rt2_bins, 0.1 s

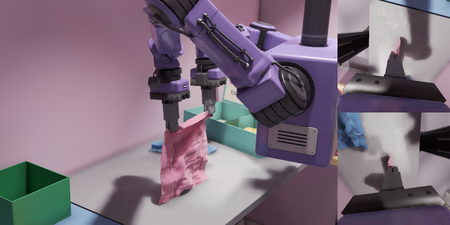R 345 -89 226, -11 1 -99, -99 13 11, 3. L 372 107 226, -11 1 -99, 99 -13 -11, 1. Base. Camera -162 1193 625, 43 -86 -29, -89 -45 2

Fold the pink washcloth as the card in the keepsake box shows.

0 135 126 121 129 132 128 244 135 127 121 127 133 128 255 128 128 128
